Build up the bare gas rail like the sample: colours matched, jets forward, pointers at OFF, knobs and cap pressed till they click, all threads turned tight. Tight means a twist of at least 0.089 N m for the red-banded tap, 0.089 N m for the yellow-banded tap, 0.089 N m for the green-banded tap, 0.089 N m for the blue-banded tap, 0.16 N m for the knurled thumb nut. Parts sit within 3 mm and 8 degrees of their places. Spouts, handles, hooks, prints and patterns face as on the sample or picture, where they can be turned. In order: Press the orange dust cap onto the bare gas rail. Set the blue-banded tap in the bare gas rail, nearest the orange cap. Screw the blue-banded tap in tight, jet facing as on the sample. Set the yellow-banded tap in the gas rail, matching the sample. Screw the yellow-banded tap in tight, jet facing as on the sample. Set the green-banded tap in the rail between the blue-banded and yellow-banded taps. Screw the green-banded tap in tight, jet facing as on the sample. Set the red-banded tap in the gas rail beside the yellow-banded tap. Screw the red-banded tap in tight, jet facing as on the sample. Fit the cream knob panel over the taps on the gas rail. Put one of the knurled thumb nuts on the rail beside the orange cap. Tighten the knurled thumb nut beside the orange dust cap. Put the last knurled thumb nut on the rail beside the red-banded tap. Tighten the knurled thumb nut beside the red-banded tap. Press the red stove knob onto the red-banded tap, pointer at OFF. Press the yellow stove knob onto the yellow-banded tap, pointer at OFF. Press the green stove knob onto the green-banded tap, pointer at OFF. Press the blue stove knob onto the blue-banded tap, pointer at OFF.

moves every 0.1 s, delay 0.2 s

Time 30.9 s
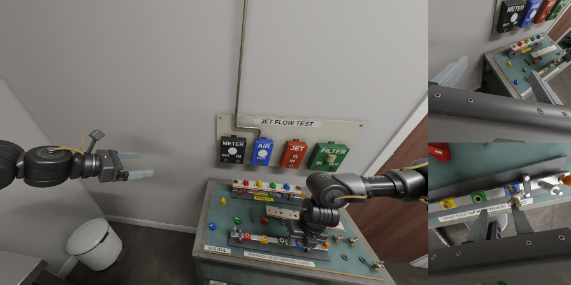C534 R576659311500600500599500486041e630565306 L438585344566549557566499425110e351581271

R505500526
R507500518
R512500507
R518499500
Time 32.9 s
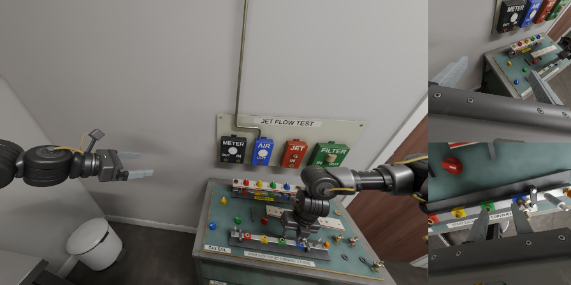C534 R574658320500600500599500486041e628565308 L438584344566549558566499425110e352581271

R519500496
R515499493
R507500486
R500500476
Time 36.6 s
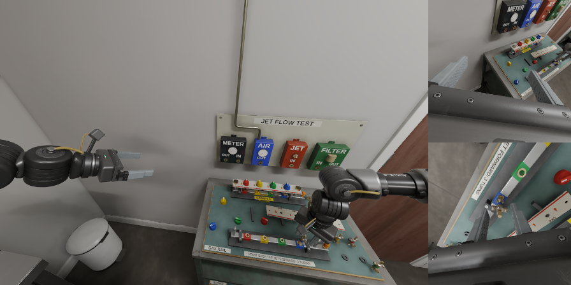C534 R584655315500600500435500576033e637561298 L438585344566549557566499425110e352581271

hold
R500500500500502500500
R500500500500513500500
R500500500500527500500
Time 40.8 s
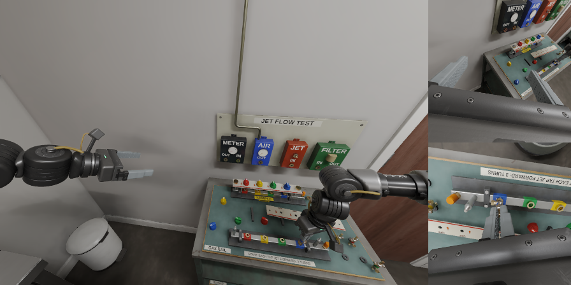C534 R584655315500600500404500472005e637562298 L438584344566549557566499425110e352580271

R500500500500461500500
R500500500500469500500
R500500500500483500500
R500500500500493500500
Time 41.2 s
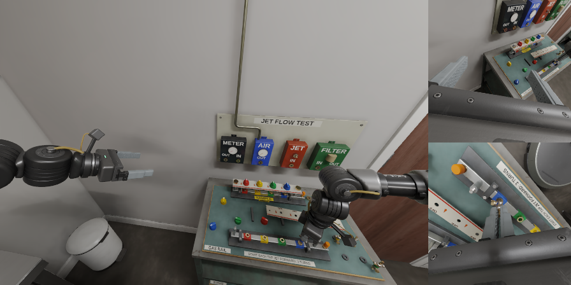C534 R584655315500600500438500422005e637563298 L438584344566549557566499425110e352581271

hold
hold
R500500500500489500500
R500500500500475500500
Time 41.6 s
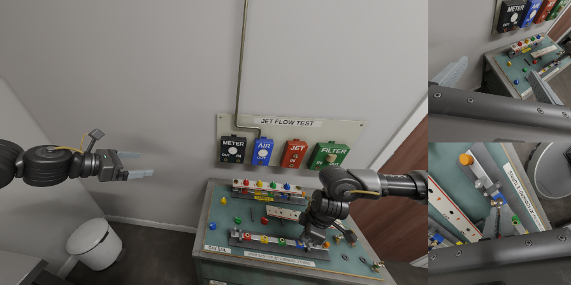C534 R584655315500600500451500413005e637563298 L438584344566549557566499425110e352581271

R500500500500461500500e501498500
R500500500500452500500
R500500500500448500500
R500500500500447500500e501498500
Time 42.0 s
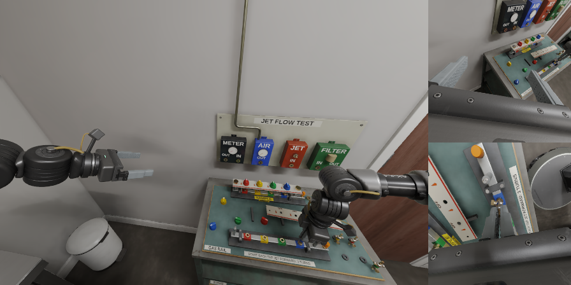C534 R584655315500600500473500404005e637563298 L438584344566549557566499425110e352581271

R500500500500446500500
R500500500500448500500
R500500500500456500500
R500500500500465500536
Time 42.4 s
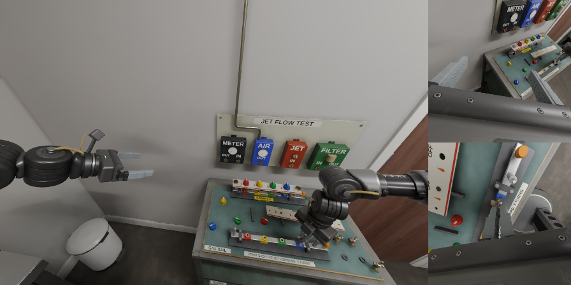C534 R584656315500600500552500415005e637563298 L438585344566549557566499425110e352581271

R500500500500480500500
hold
hold
hold
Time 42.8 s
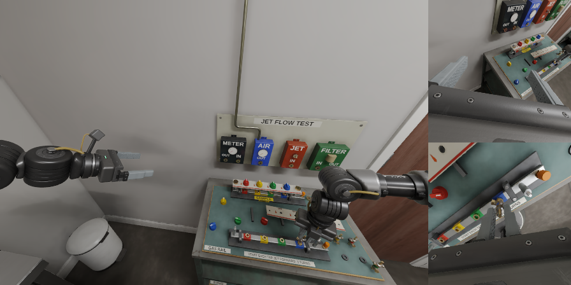C534 R584656315500600500587500450024e637563298 L438585344566549557566499425110e352581271

hold
R500501500
R500506500
R499511500e498503503
R496509500e496501506
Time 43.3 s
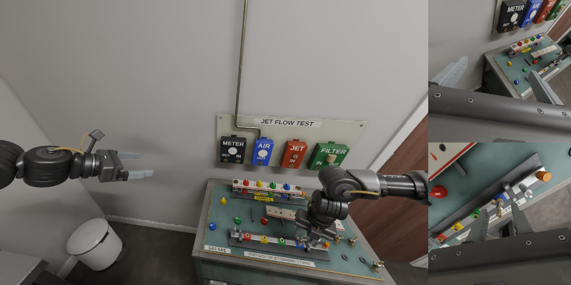C534 R584656315500600500587500451041e637563298 L438585344566549557566499425110e352581271

R493504502
R496500509
R503500515
R504500516
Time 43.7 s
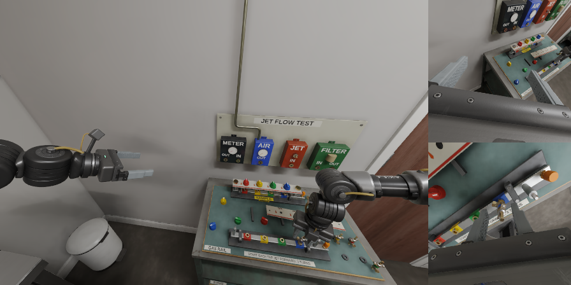C534 R583658315500600500587500451041e635564300 L438584344566549557566499425110e351581271

R500500512
R490500511
R483500511
R482500506
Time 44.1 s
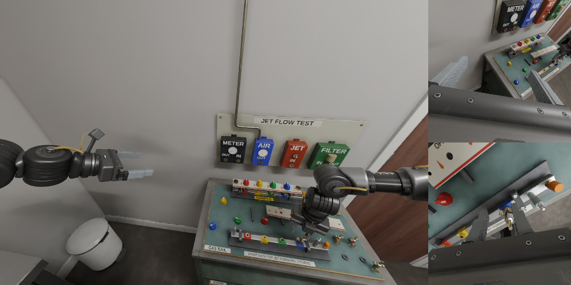C534 R583658321500600500587500451041e634563302 L438584344566549557566499425110e351581271

R486499499
R487499486
R487500477
R492500477
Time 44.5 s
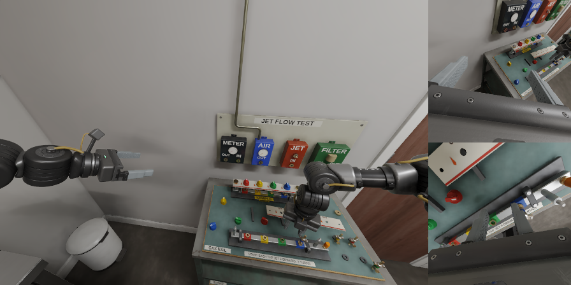C534 R578658324500600500587500451041e629564307 L438584344566549557566499425110e352581271

R499500484
R509500488
R516500490
R518500494
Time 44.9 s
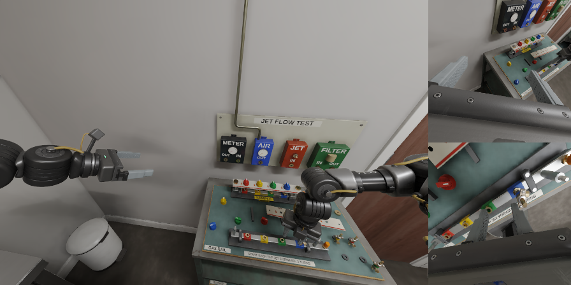C534 R574658316500600500587500451041e629565308 L438584344566549557566499425110e352581271

R515500500
R513500513
R514500523
R508500523e501496500
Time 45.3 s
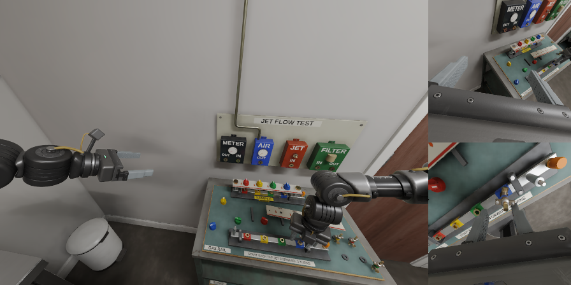C534 R580658313500600500587500451041e633565302 L438584344566549557566499425110e351581271

R501500516e496494506
R491500512e489497513
R483500510
R482500506
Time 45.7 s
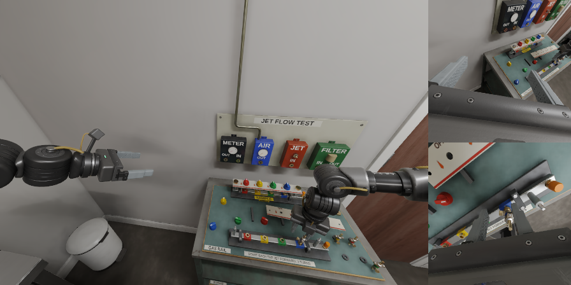C534 R583658321500600499587500451041e634563301 L438584344566549557566499425110e351580271

R485499499
R487500487
R487500477
R491500476
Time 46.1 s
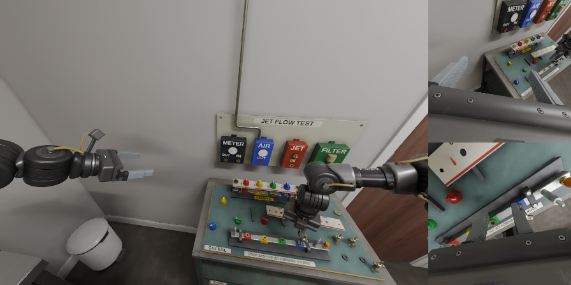C534 R577659323500600500587500451041e629564307 L438585344566549557566499425110e352581271

R499499484
R509500488
R516500490
R518501494
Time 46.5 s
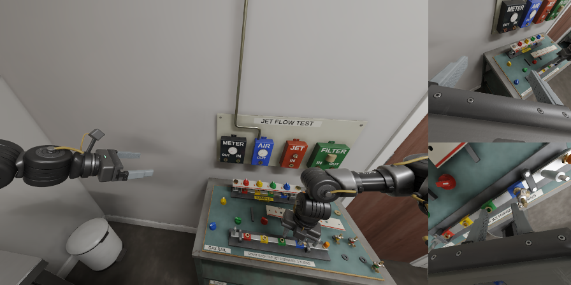C534 R574658316500600500587500451041e628565308 L438584344566549557566499425110e352581271

R515500500
R514500513
R514500521
R510500511
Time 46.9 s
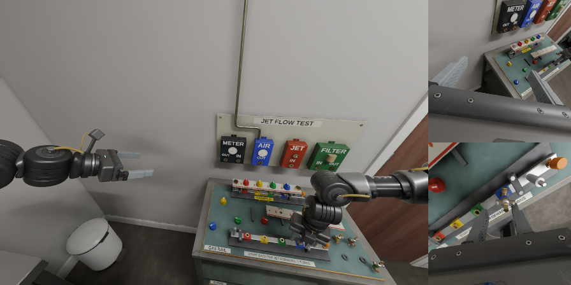C534 R579659313500600500587500451041e634565302 L438584344566549557566499425110e351581271

R506500494
R502500488
hold
hold
